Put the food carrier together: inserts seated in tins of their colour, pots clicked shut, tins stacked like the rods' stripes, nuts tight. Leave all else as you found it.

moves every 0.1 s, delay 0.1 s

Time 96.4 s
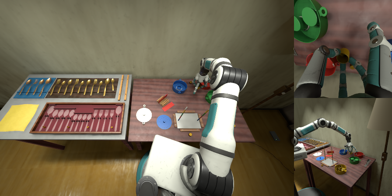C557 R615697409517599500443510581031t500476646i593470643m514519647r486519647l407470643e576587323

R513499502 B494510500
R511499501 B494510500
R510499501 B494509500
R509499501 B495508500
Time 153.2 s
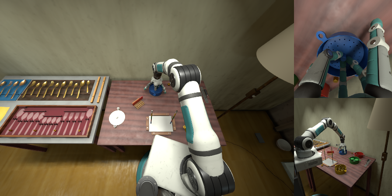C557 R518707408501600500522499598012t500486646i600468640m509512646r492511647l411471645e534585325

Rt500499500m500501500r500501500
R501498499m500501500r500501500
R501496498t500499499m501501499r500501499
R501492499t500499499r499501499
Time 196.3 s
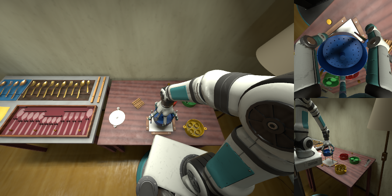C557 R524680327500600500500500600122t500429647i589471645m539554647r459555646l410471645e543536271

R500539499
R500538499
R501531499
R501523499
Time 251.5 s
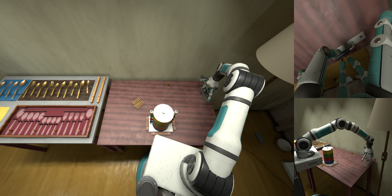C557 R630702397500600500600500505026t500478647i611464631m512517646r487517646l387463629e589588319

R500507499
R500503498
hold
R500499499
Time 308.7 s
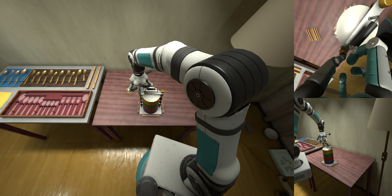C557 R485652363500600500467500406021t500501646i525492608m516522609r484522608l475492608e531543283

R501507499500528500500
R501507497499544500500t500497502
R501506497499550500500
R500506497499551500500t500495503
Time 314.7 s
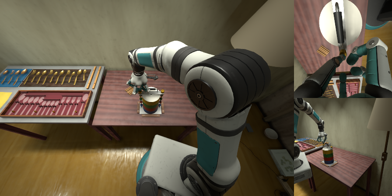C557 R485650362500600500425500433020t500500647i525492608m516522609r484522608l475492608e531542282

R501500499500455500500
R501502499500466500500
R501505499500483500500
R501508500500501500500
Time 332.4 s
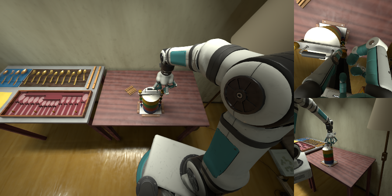C557 R523650363500600500584500446028t500488652i525492608m516522609r484522608l475492608e544538276

R501499498500449500500t500512494
R501499499500449500500t500506497
R501499499500449500500
R501500499500449500500
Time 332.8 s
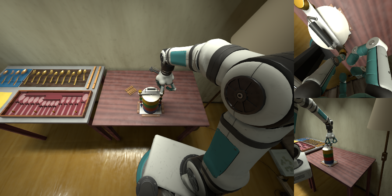C557 R523650363500600500598500522020t500500647i525492608m516522609r484522608l475492608e544537276

R501500498500449500500
R501500498500449500500
R501499499500449500500
R500499499500449500500
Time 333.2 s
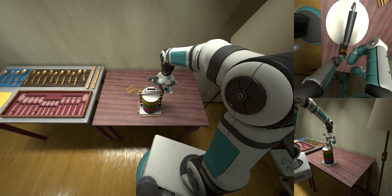C557 R524650363500600500553500585020t500500647i525492608m516522609r484522608l475492608e544537276

R500500499500449500500
R501500498500448500500
R501499498500448500500
R501499499500449500500
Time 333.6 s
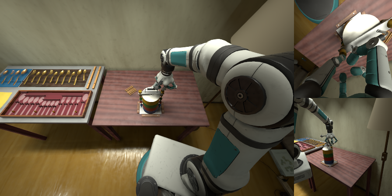C557 R524650362500600500477500597020t500500647i525492608m516522609r484522608l475492608e544537275

R501500499500449500500
R501500499500449500500
R500499498500449500500
R500499498500449500500
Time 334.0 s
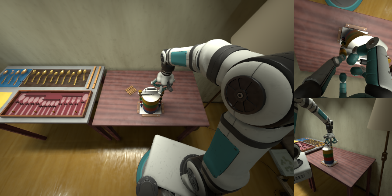C557 R523650362500600500415500552020t500500647i525492608m516522609r484522608l475492608e544537276

R501499498500449500500
R501499499500449500500
R501499499501449500500
R501500499501449500500
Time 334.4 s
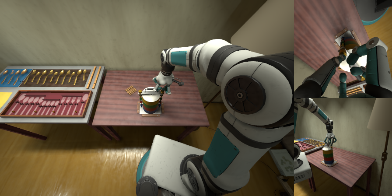C557 R524650362500600500403500477020t500500647i525492608m516522609r484522608l475492608e544537276

R501500498500449500500
R500499499500449500500
R500499499500449500500
R501500498500455500500
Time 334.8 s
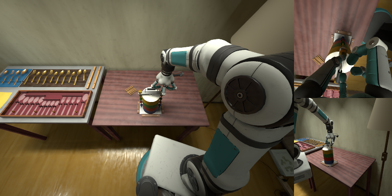C557 R523650362500600500448500415020t500500647i525492608m516522609r484522608l475492608e544538276

R501502499501466500500
R501505499501483500500
R501508500500501500500
R501508499500521500500
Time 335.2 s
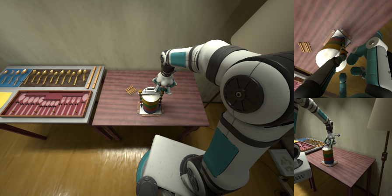C557 R524652363500600501474501403022t500502645i525492608m516522609r484522608l475492608e544538277

R501508497500539500500
R500508496499550500500t500495503
R500508496499553501500t500494504
R499508496499553501500t500493504
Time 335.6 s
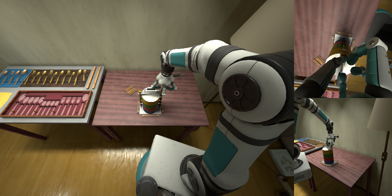C557 R524652363500600501419500441023t500504644i525492608m516522609r484522608l475492608e544538277

R499508497499553500500t500492505
R498508497499553500500
R498508498500552500500t500491505
R499508499500552500500t500492504
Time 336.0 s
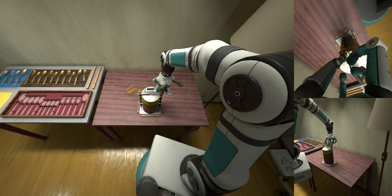C557 R524652363500600501401500516022t500503645i525492608m516522609r484522608l475492608e544538277

R499509499500553501500
R499509499500553501500t500491504
R499509499499553500500t500490505
R499509500499553500500
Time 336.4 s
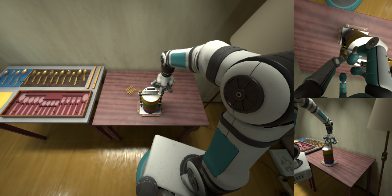C557 R524652363500600501442500582022t500502645i525492608m516522609r484522608l475492608e544538277

R500509500500553500500t500489505
R500509500500553500500t500489505
R500509500499552501500
R501509500499552501500t500492505
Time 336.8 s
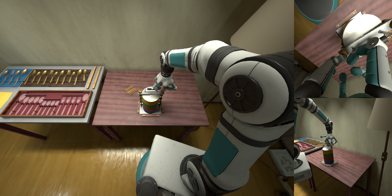C557 R523652363500600500517500598021t500501645i525492608m516522609r484522608l475492608e544538277

R501508500500553500500t500492505
R501509500500553500500
R501509500500553500500t500490506
R501509500499553500500t500489506
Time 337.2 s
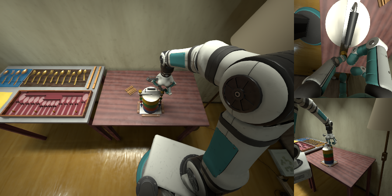C557 R523652363500600501583499556022t500503645i525492608m516522609r484522608l475492608e544538277

R502509500499553501500t500487507
R502509499500553501500
R503509499500552500500t500486507
R502509499499552500500t500487506
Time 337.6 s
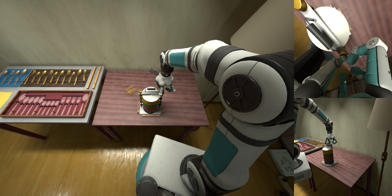C557 R523652363500600501598500481022t500503646i525492608m516522609r484522608l475492608e544538277

R502509498499553500500t500488506
R502509498499551500500
R502509498500543500500t500485507
R502509498500532500500t500486506
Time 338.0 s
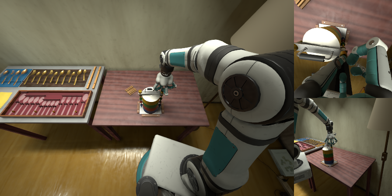C557 R523652364500600501560501420022t500504645i525492608m516522609r484522608l475492608e544538277

R502509497499517500500t500485507
R501509497499506500500t500486506
Rt500483507
hold
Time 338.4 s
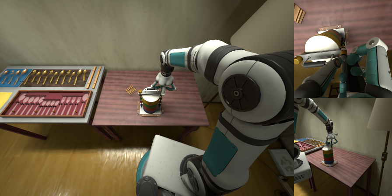C557 R523652364500600501548501412022t500502645i525492608m516522609r484522608l475492608e544538277

R501506497t500482508
R501498497
R501492498500494500500
R500493500500475500500t500486506
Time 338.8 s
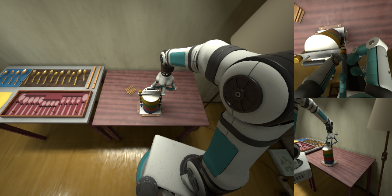C557 R523650363500600500552500414028t500489652i525492608m516522609r484522608l475492608e544538276

R500497499500457500500t500501500
R501499499500450500500t500511495
R501499499500449500500t500514494
R501499499500449500500t500510495
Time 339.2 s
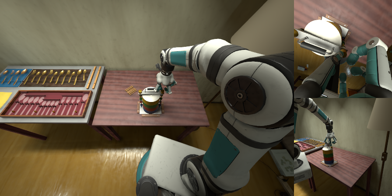C557 R523650363500600500595500469024t500495649i525492608m516522609r484522608l475492608e544538276

R501500498500449500500
R501500498500449500500t500502499
R501499499500449500500
R501499499500448500500
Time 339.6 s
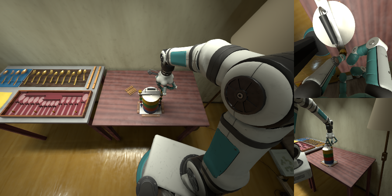C557 R523650363500600500589500546021t500499647i525492608m516522609r484522608l475492608e544537276

R501500499500448500500
R501500499500449500500
R501500498500449500500
R500500498500449500500
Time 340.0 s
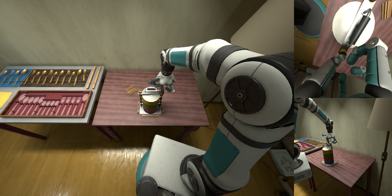C557 R524650363500600500530500596020t500500647i525492608m516522609r484522608l475492608e544537276

R500499499500449500500
R501499499500449500500
R501500499500449500500
R501500499500449500500
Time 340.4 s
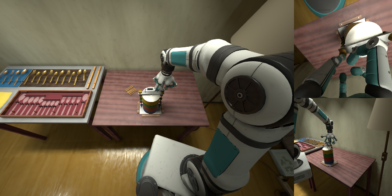C557 R524650363500600500453500588020t500500647i525492608m516522609r484522608l475492608e544538276

R501499499500449500500
R501499498500449500500
R501499498500449500500
R500499499501449500500
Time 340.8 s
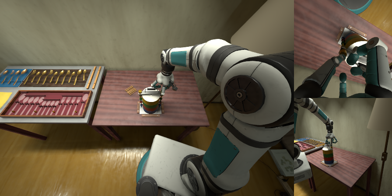C557 R524650363500600500404500529020t500500647i525492608m516522609r484522608l475492608e544538276

R500500499501449500500
R501500498500449500500
R501499499500449500500
R501499499500449500500
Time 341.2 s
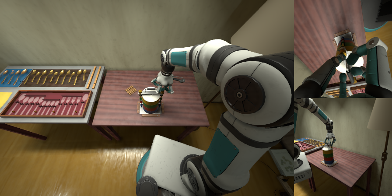C557 R524650363500600500412500453020t500500647i525492608m516522609r484522608l475492608e544538276

R501499499500449500500
R500499499501450500500
R500501498501458500500
R501503498500470500500
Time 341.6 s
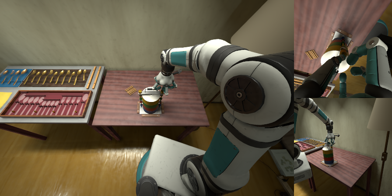C557 R524651363500600500466500406020t500500647i525492608m516522609r484522608l475492608e544538276

R501506500500488500500
R501508501500507500500
R501508499500527500500
R501508497500543500500
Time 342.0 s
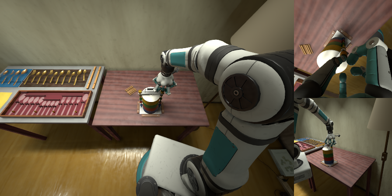C557 R524652364500600501460501409023t500504644i525492608m516522609r484522608l475492608e544538278

R500507496500551500500
R499507496499553501500t500494504
R499507497499553501500t500493504
R499507498499553500500t500493505
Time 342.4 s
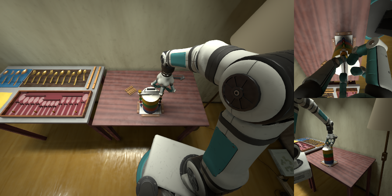C557 R524653363500600500407500463023t500504644i525492608m516522609r484522608l475492608e544538278

R498507498500553500500t500491505
R498508499500553500500t500490505
R499508499500553500500t500493504
R499508500500553500500t500490505
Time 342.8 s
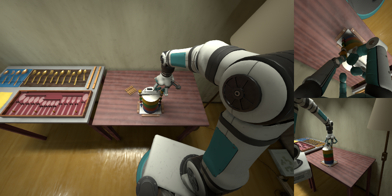C557 R524652363500600501409500541022t500503645i525492608m516522609r484522608l475492608e544538278

R499509500500553501500
R500509500500553501500t500490505
R500509499499553500500t500490505
R500509499499553500500t500489506
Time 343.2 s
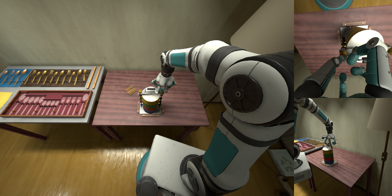C557 R524652363500600501465499594022t500502645i525492608m516522609r484522608l475492608e544538277

R500509500500553500500
R500509500500552500500t500488506
R501509499499552501500
R501509499499553501500t500488506
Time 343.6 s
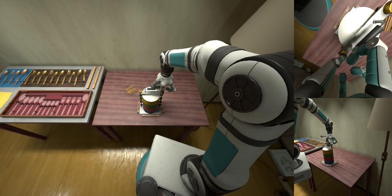C557 R523652363500600501542499591021t500502645i525492608m516522609r484522608l475492608e544538277

R501509499499553500500t500487506
R501509499499553500500
R501509499500553500500t500486506
R502509499500553500500t500486507
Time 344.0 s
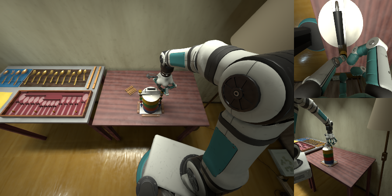C557 R523652363500600501594500533021t500502645i525492608m516522609r484522608l475492608e544538278

R502509499499553501500t500486507
R502509499499553501500
R502509499499552500500t500485507
R502509498500552500500t500484508
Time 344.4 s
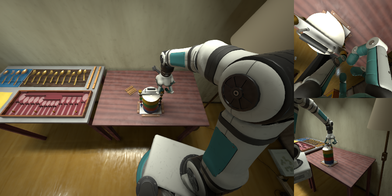C557 R523652364500600500590500457021t500502645i525492608m516522609r484522608l475492608e544538278

R502509498500549500500
R502509498499541500500t500483508
R501510498499528500500
R501510498499513500500
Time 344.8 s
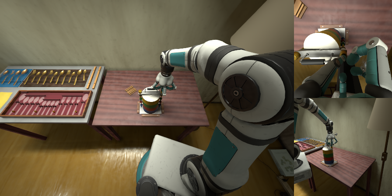C557 R523652364500600501550501414022t500502646i525492608m516522609r484522608l475492608e544538278

hold
hold
R501500498t500482508
R501493498499497500500
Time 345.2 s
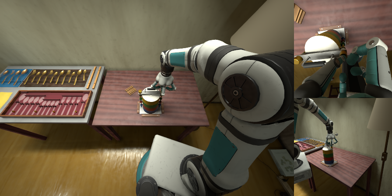C557 R523652363500600500548500412021t500499647i525492608m516522609r484522608l475492608e544538277

R500493499500479500500t500482507
R501497499500459500500t500495502
R501498498500451500500t500509496
R501499499500449500500t500514494
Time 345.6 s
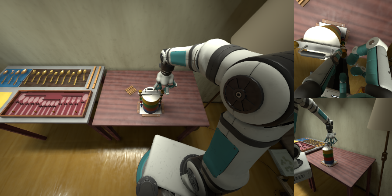C557 R523650363500600500585500448029t500486653i525492608m516522609r484522608l475492608e544538276

R501499499500449500500
R501500499500449500500t500507496
R501500498500449501500t500504498
R501499498500449501500
